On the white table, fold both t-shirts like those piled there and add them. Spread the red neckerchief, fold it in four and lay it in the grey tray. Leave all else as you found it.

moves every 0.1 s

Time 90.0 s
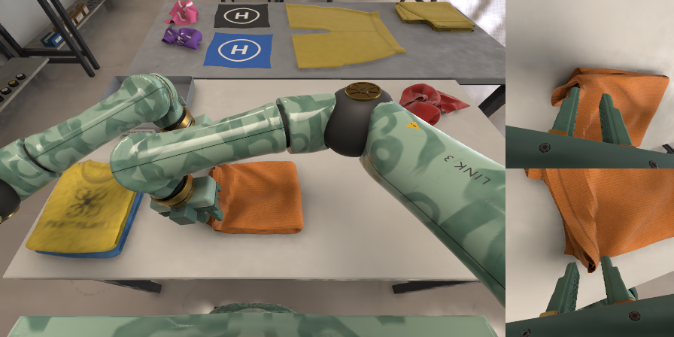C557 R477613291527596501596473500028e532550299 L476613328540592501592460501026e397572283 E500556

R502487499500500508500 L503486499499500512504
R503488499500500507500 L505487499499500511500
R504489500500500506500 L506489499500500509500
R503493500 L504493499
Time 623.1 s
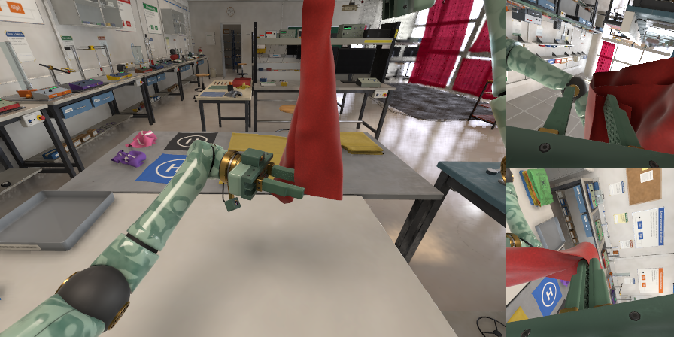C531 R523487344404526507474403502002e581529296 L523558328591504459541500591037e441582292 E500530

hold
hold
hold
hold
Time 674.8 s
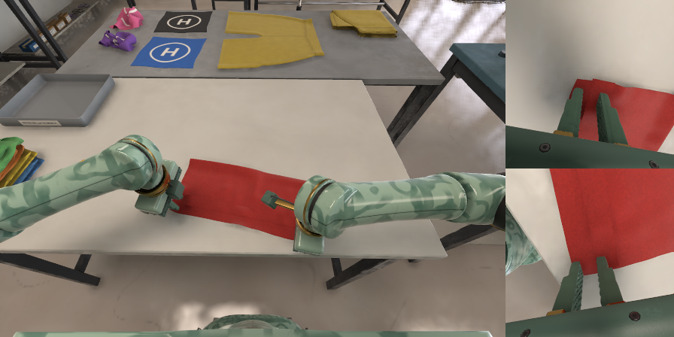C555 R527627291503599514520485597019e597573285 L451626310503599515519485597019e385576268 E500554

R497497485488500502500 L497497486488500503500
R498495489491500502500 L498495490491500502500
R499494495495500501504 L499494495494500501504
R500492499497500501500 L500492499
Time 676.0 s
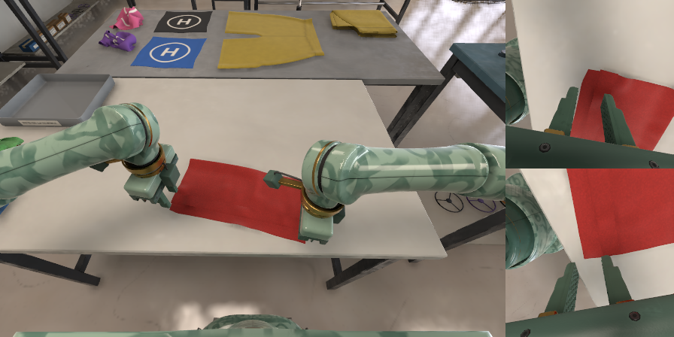C555 R526614289500600500520500598030e599564289 L450614308500600500519500598030e386567276 E500554

hold
hold
hold
R500500506500499500497 L502501505499500500497
R501500513499499500500 L503501511499500500495
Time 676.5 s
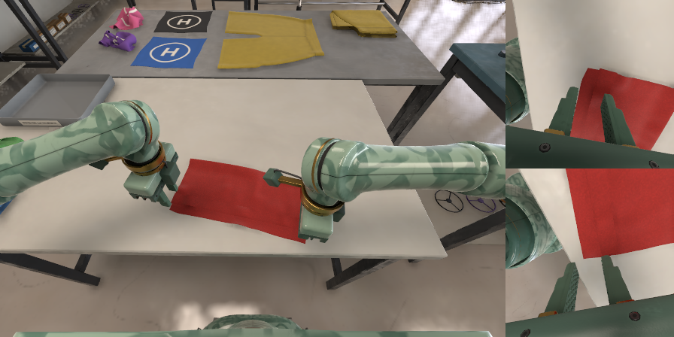C555 R526614291500600500520500598028e599563289 L451614309500600500519500598027e387567277 E500554

R501501517499500500497 L504502515499500500500
R501502518499500501495 L505503515499500500497
R500503517499500501500 L505504514499500500500
R500505516499500500496 L504505513499500500496
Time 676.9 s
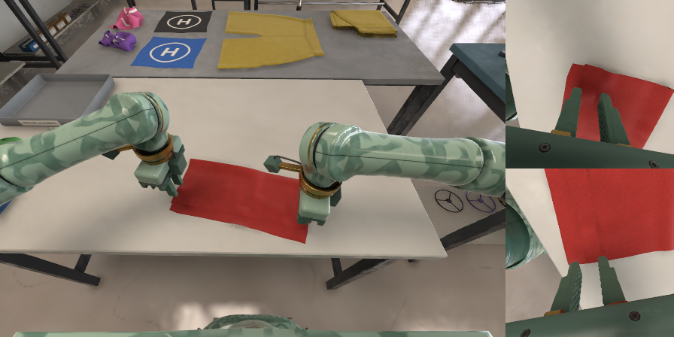C555 R527615298499600498519502598022e599564289 L453615315500600498519502598022e391567280 E500554

R500506515499500500500 L504506512498500500500
R500507513498500500497 L504507510498500500497
R501508511 L503508508499500501500
R501509508499500501497 L502509506499500501497e508509501
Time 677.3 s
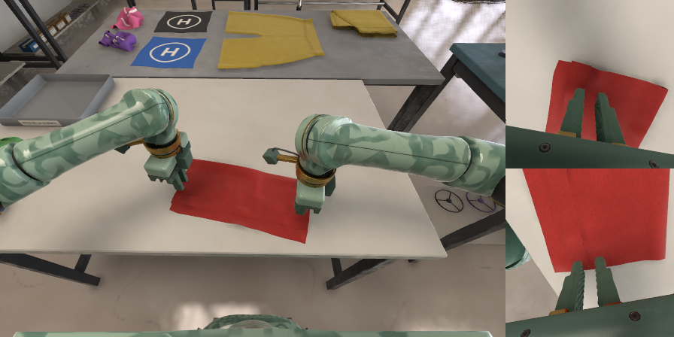C555 R527619303499600495519505598015e597565289 L454618319499600495519505598015e394569282 E500554

R500508505499500501500 L501509504499500500500
R500509503 L501509502499500500500
R500510501499500500500 L500510501
R500511500 L500511500
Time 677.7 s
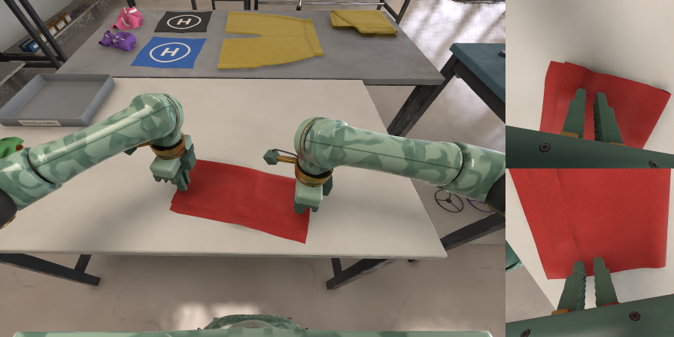C555 R527623305499600493519507598012e597568288 L454622321499600493519507598012e397572282 E500554

R500511499 L500510499
R500511499 L500510499
hold
R500502500 L500502500
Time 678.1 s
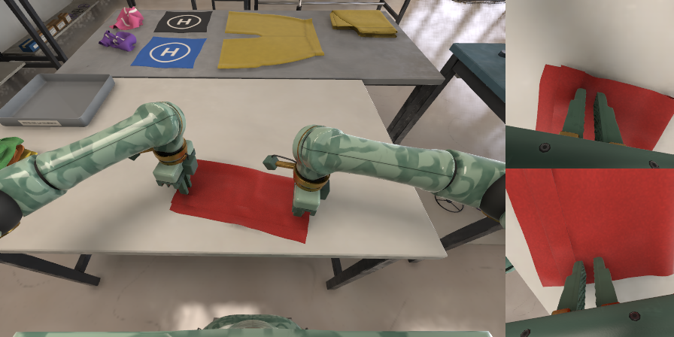C555 R527627305499600493519507598012e596571287 L454626321498600493519507598012e397575281 E500554

hold
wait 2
R499501500 L501500501
R499503500 L501502502
R500504500 L501503501
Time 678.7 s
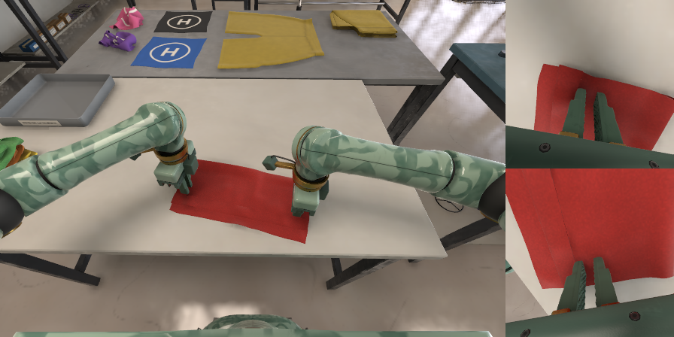C555 R527628305499600493519507598012e596571287 L455627321499600493519507598012e398575281 E500554

R500503499 L500502500
R500502499
L500500499
R500502500 L500501499
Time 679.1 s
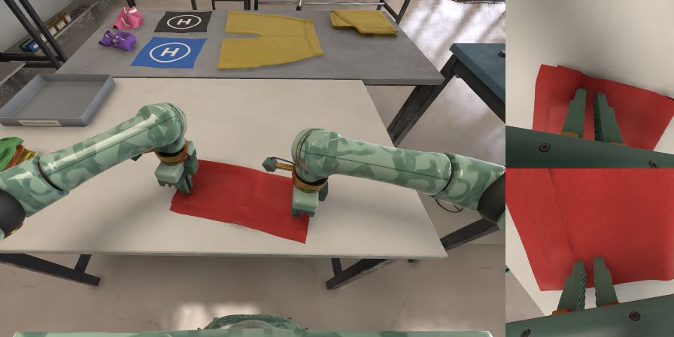C555 R527629305499600493519507598012e596572286 L455628321499600493519507598012e398575281 E500554

hold
L500501500
R500501499
hold
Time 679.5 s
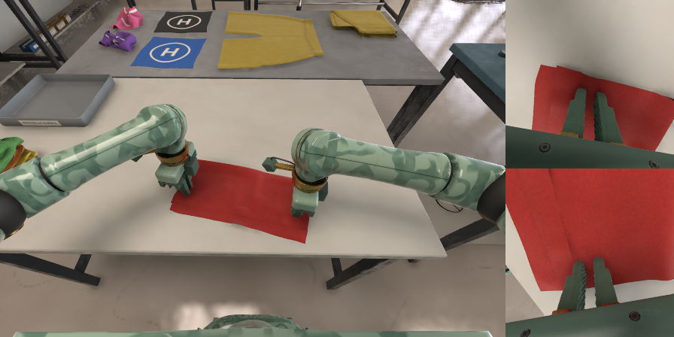C555 R527629305499600493519507598012e596572286 L455628321499600493519507598012e398576281 E500554

R500501499500500500506 L500500499500500500506
R500501498501500500500 L500501498501500499500
R500501497502500500506 L499501497501500499506
R500501496 L499500496501500500500
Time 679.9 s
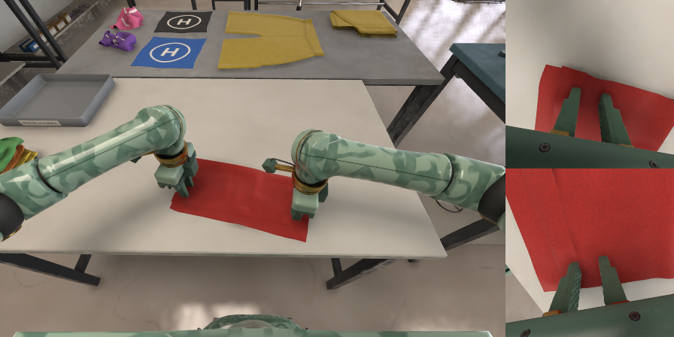C555 R526629305499600495519506598024e596572286 L455628321499600494520506598024e397576280 E500554

R499501496501500500506 L499501496501500500506
R499501496 L499501496501500500500
R499501496501500500506 L499500496501500500506
R499501495 L499500496
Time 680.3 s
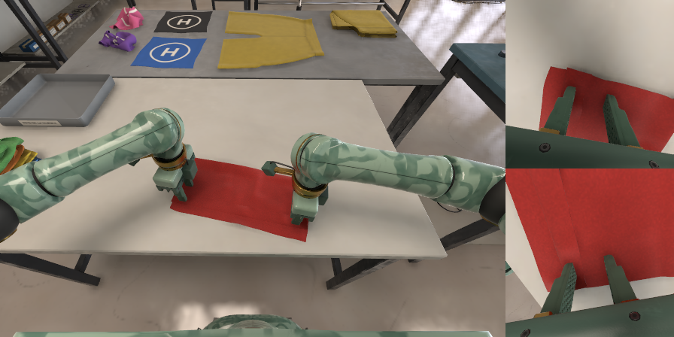C555 R526629304499600497519503598036e596572286 L454628319499600496519504598036e396576279 E500554

R499501495500500500506 L499501496500500500506
R499501495 L500501496
R499501496500500500506 L500501496501500500506
R499501496 L499501496
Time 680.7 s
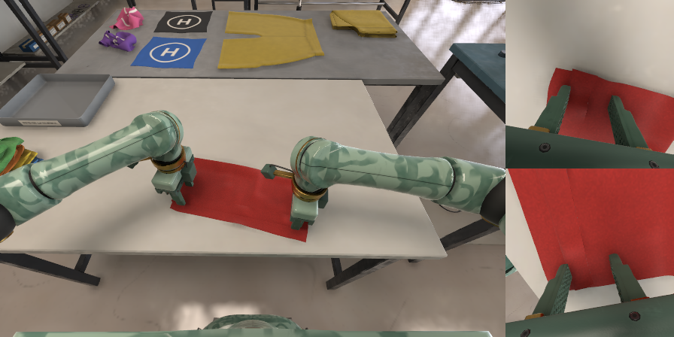C555 R526629302499600498519502598048e596572286 L454628318499600497519503598048e395576278 E500554

R500501496500500500506 L499500496500500500506
R499501495 L499500496
R499501495500500500506 L499501496500500500506
R499501495 L499501496
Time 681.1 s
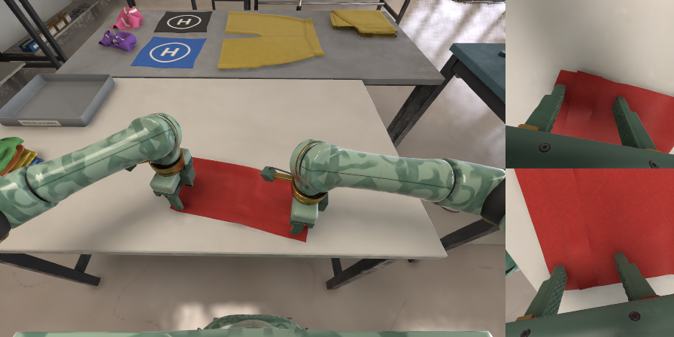C555 R526629301499600498519502598060e596572286 L454628317499600498519502598061e394576277 E500554

R499501495500500500506 L499500496500500499506
R499501495 L500500496
R499502496500500500506 L500501496500500500506
R500501496 L499501496
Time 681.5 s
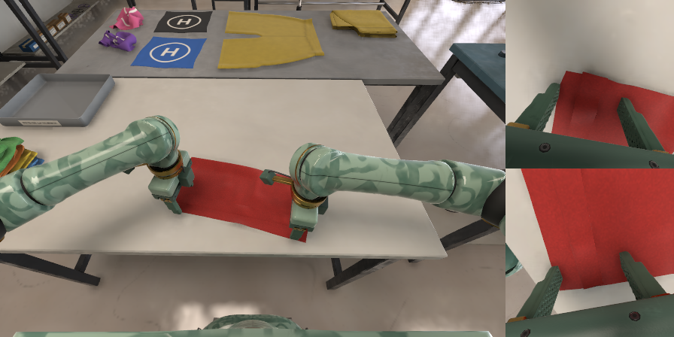C555 R525629299500600499519501598073e596573285 L453628315500600499519501598073e393576276 E500554

R500501495499500500505 L499501496499500500505
R499501495 L499500496499500500500
R499501496499500500506 L499501496500500500506
R499501496 L499501496
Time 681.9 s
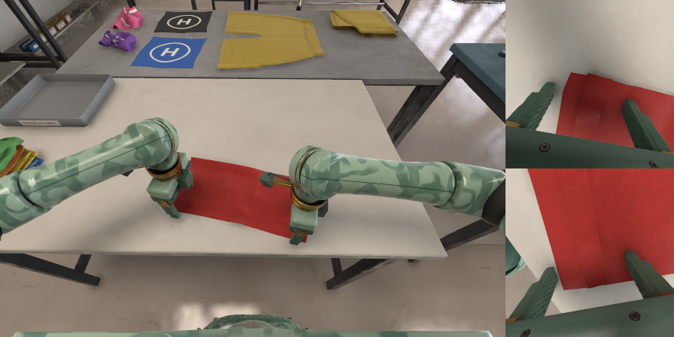C555 R525629298500600499519501598084e596573285 L453628314500600499520501598084e392576275 E500554

R499501496 L499501496
R499501496
L500500498
hold
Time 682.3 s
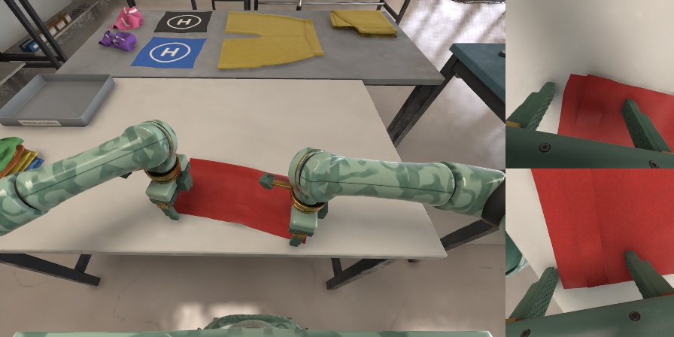C555 R525629297500600499520501598084e596573285 L453628313500600499519501598084e391576275 E500554

hold
hold
R500498499 L500497500
R500494499500500500497 L500493500499500500497
R500491499500500500500 L500490500500500500497
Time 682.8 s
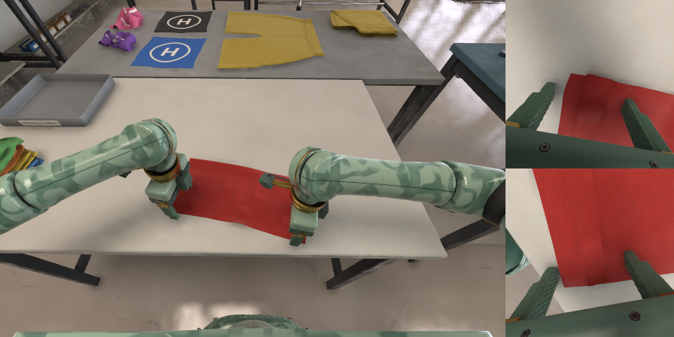C555 R525628296500600499519501598081e596572286 L453627312500600499519501598081e391575275 E500554

R500490499 L501490499
R500492499 L500492499
R500494500500500500480 L500494500499500500481
R501496502 L501496502
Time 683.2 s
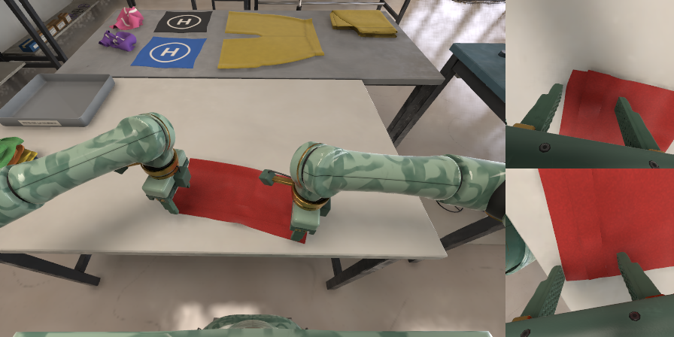C555 R525625296500600499519501598061e597570287 L453624312500600498519501598062e391573276 E500554

R501498505500500500479 L501498505500500500478
R502500509 L502499508
R502500512500500500479 L502500511501500500479
R503499512 L502500512
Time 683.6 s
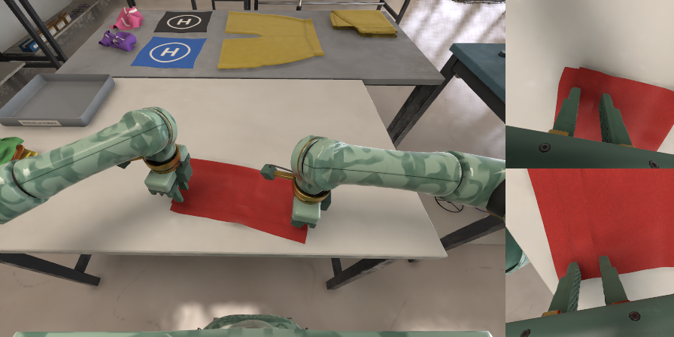C555 R526624300500600499520501598019e597569287 L454623316500600499520501598019e393573278 E500554

R502499510501500500493 L502500511501500500493
R501501506 L501500506
R500502502 L500502502
R500505500 L500505500
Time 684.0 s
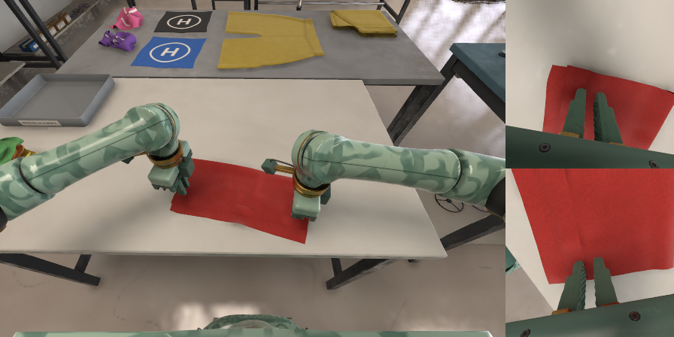C555 R526625303500600499520501598012e597569287 L454624319500600499520501598012e394574279 E500554

R500507500 L500507500
R500508500 L500508500
R500508500 L500508500
R500505499 L500505499500500500500
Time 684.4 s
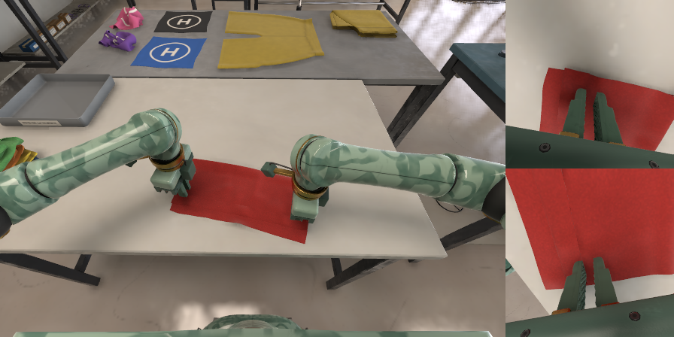C555 R526628303500600500520500598012e596571286 L454627319500600499520501598012e395575278 E500554

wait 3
R500500500 L500500500
hold
R501501500 L500500499501500500500
R500502500 L500501499
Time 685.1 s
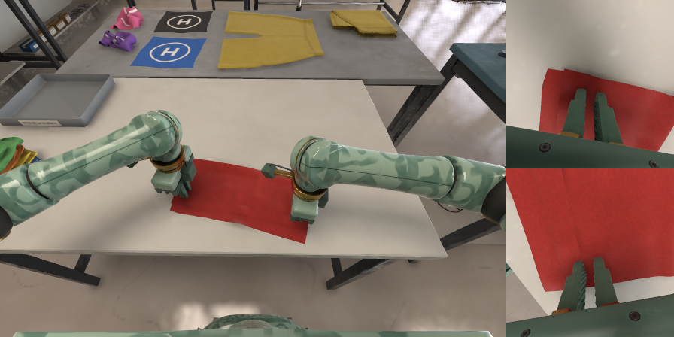C555 R526629303500600500520500598012e596571286 L454628319500600500520500598012e395576278 E500554

R500502500
R500503500 L500501500
L500501500
L500502500
R500502500501500500500
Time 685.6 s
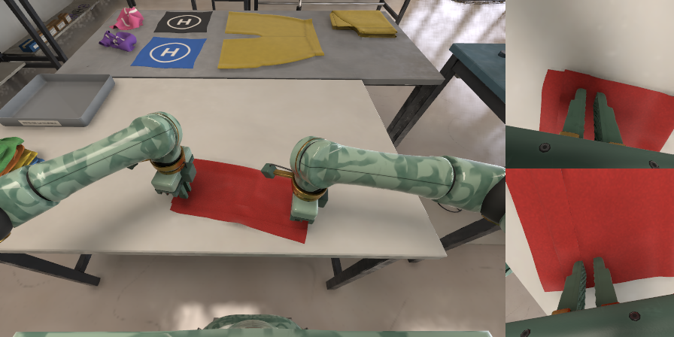C555 R526629303500600499520501598012e596572286 L454628319500600500520500598012e395576278 E500554

hold
R500502500500500500505 L500502499500500500505
R500503498 L499502498
R500503497500500500505 L499502497500500500506
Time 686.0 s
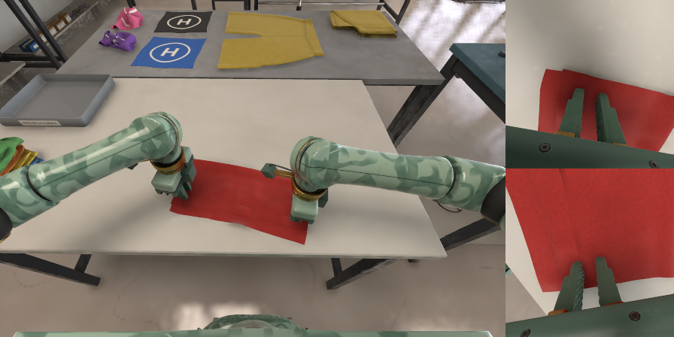C555 R526629303500600500519500598017e596572286 L454628319500600500520500598017e394576278 E500554

R500502496 L499502496
R499502496500500500506 L499502496500500500505
R499502496 L499502496
R499502496500500500505 L499502496499500500505
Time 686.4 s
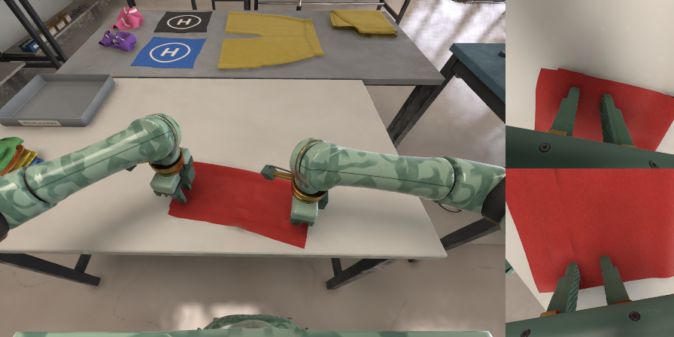C555 R526629302500600500520500598027e596572286 L454628318500600501520500598027e394576277 E500554

R500502496 L500502496
R500502496500500500505 L500502496500500500505
R500502496 L500502496
R499503495500500500505 L499502495500500500505
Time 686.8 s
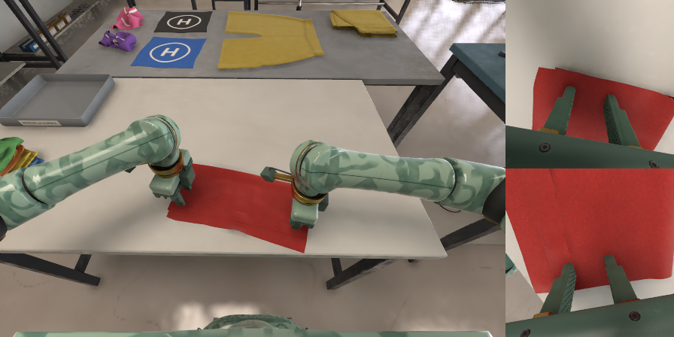C555 R526629301500600500520500598037e597572286 L454628317500600500520500598037e393576277 E500554

R499502495 L499502495
hold
hold
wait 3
R500502499499500500500 L500501498498500500500
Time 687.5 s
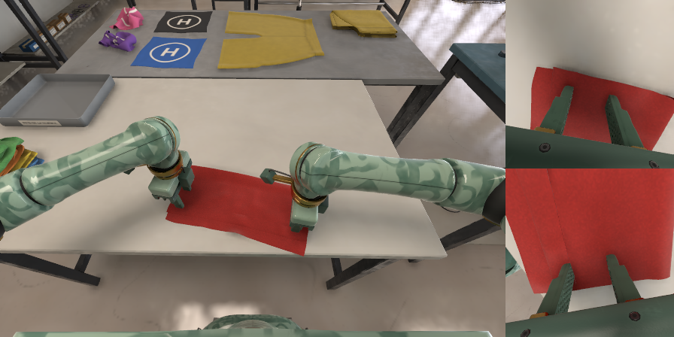C555 R526629300500600500520500598042e596572286 L453628316499600500520500598042e393576276 E500554

R500501499496500501500 L500500498495500500500
R500500499494500501500 L500500499494500500500
R500499499493500501500 L500500500493500501500
R500500499495499501500 L500500499494500501500
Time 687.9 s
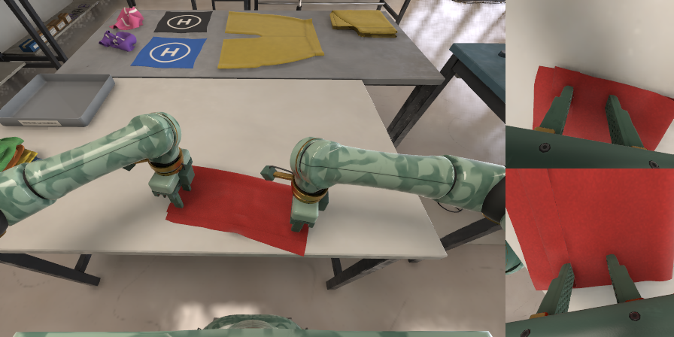C555 R526629300499600494520506598042e596571286 L453628315499600494520506598042e394575279 E500554

R500502499497500501500 L500501499
R500502498 L500502497
R500502497499499500500 L500502495499499500500
R500501496 L500501493
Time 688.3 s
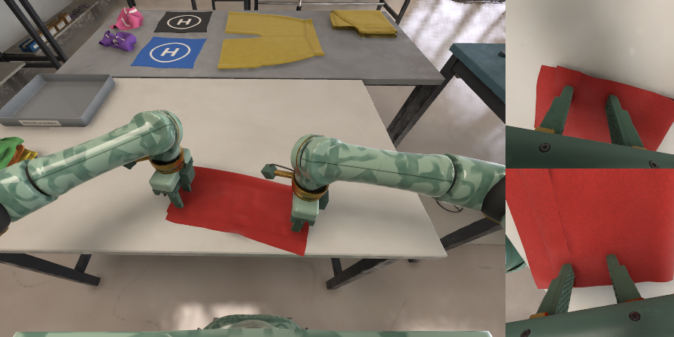C555 R526628300498600491519510598042e596571286 L453628315499600490519510598042e394574279 E500554

R500501495 L500501492499499500500
R500501495499499500500 L500501491499499500500
R500501495499498500500 L500501491499498500500
R501501495499498500500 L499501490
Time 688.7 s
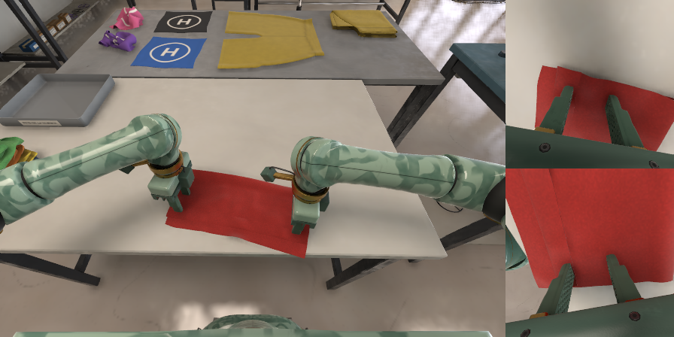C555 R526628298498599490517510598042e597571286 L453628312499599490517510598042e393574278 E500554

R501501494499498500500 L499500490499498500500
R500501493499498500500 L500500490
R500501494499498500500 L500500489499498500500
R500501494 L500500489499498500500
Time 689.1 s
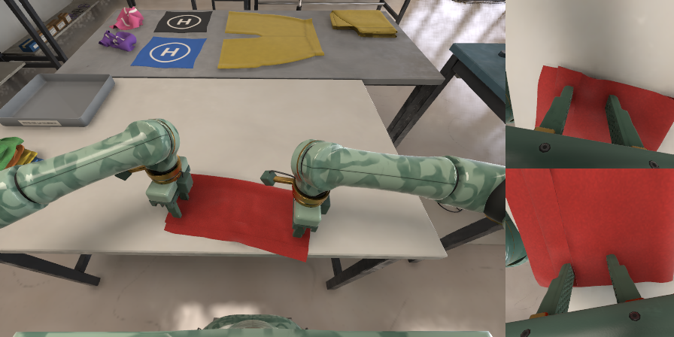C555 R526628296499599490514510598042e597571286 L453628308499599489515511598042e391574277 E500554

R500501493499498501500 L500500489499498500500
R501501493499498501500 L500500489499498501500
R501501493499498500500 L499500488499498501500
R501501494499498500500 L499500488499498500500
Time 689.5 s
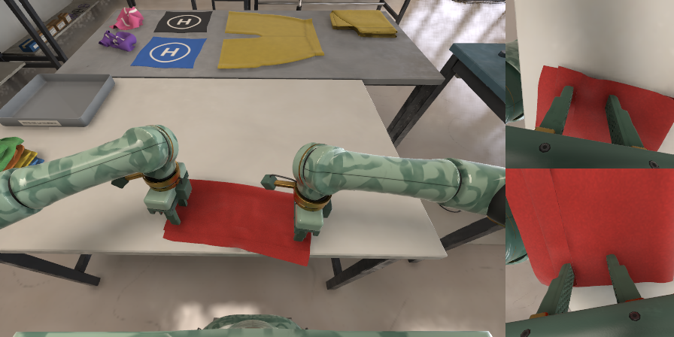C555 R526628294498599489512511599042e598571285 L453627303499599488512512599042e390573276 E500554

R500501494499498500500 L500500489
R500500493499498500500 L500500489499498500500
R500501492499498500500 L500499488499498500500
R501501493499498500500 L500500487499498500500
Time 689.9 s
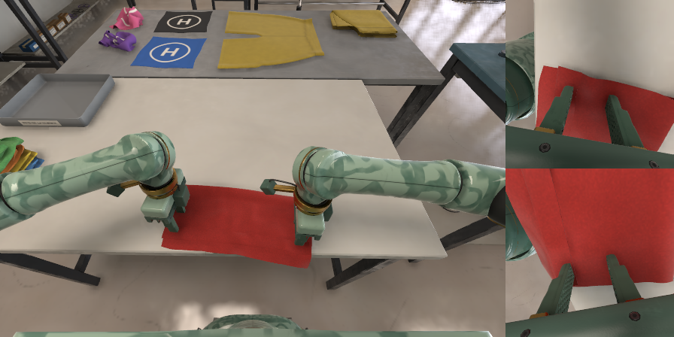C555 R526628291499599489509512599042e598571285 L453627298499599487509513599042e388573274 E500554

R501500493498498500500 L500500487499498500500
R501500493498498500500 L500500488499498500500
R500501494499498500500 L500500489499498500500
R500501494499498500500 L499500489500498500500
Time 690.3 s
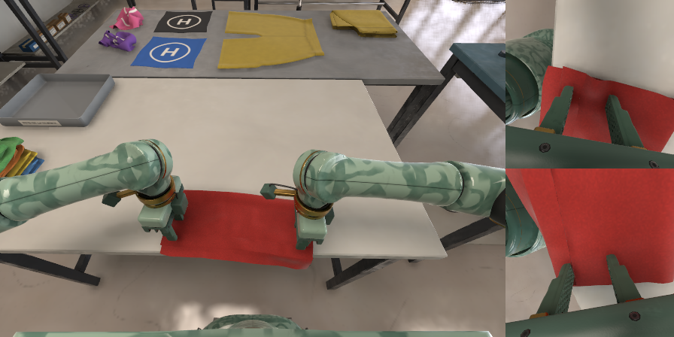C555 R526628289499599487506513599042e598571285 L453627293500599486506514599042e387573273 E500554

R500500493499497500500 L499500489500498500500
R500500493 L500499489499498500500
R501500494499498500500 L500499489499498500500
R501500494499498500500 L500500489499498500500
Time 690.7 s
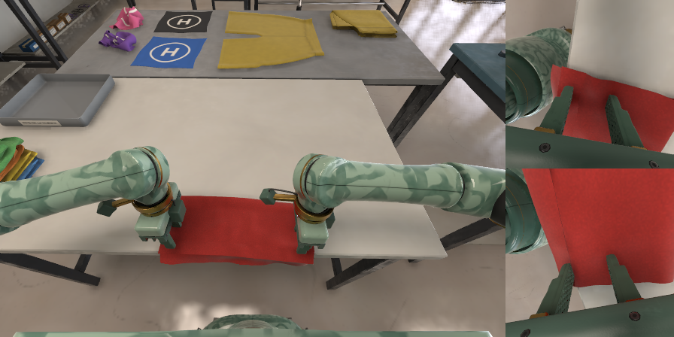C555 R526628286500599486503514599042e598571285 L453627289500599486503514599042e385572271 E500554

R500501494499498500500 L500500489499498500500
R500501494 L500499490499498500500
R500500494499498500500 L500499490
R501500495 L500500491500498500500
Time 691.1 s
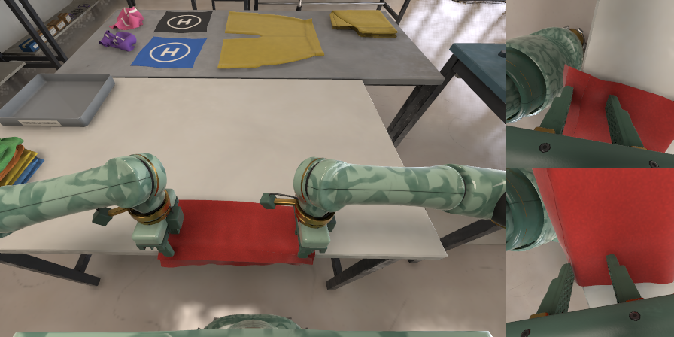C555 R526628284500599486500514599042e598572285 L453627285501599485501515599042e384572270 E500554

R500501495500498500500 L500500491
R500501496 L499500492499499500500
R500500495499498500500 L499500493499499500500
R500500496 L500500493
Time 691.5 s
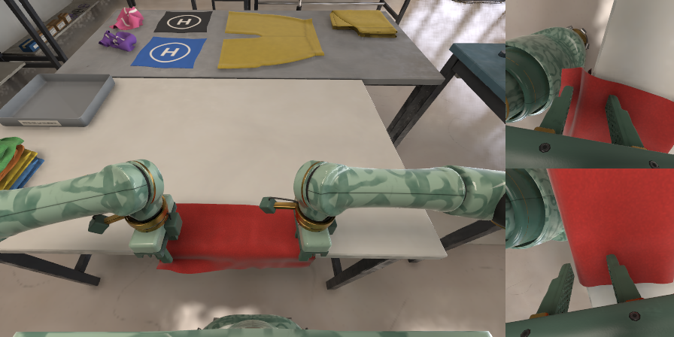C555 R526628283500599486498514599042e598572285 L452627281501599484499516599042e383572268 E500554

R500501496499499500500 L500499493500499500500
L500499495
L500500497
hold
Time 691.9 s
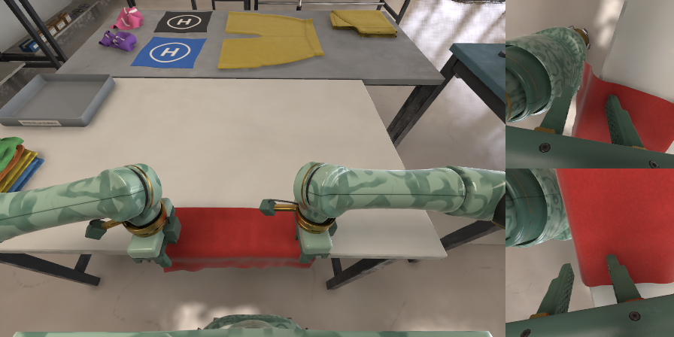C555 R526628282500599485497515599042e598572285 L452627280501599485498515599042e382572268 E500554

hold
hold
hold
hold
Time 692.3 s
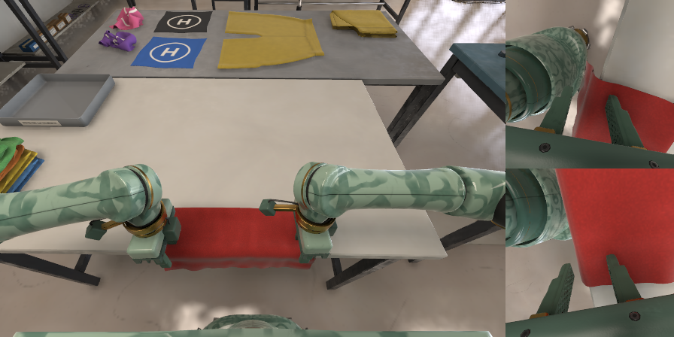C555 R526628282500599485497515599042e598572285 L452627279501599484498516599042e382572268 E500554

hold
hold
hold
hold
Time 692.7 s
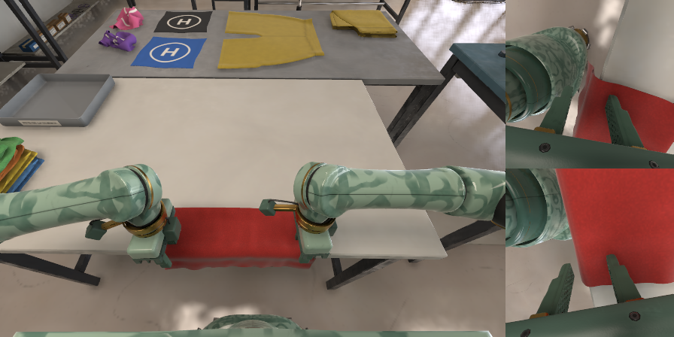C555 R526628282500599485497515599042e598572285 L452627279501599484498516599042e382572268 E500554

hold
hold
hold
hold
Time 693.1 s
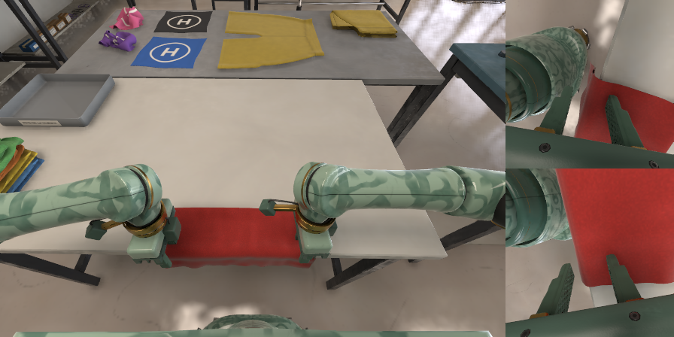C555 R526628282500599485497515599042e598572285 L452627279501599484498516599042e382572268 E500554

hold
hold
hold
hold
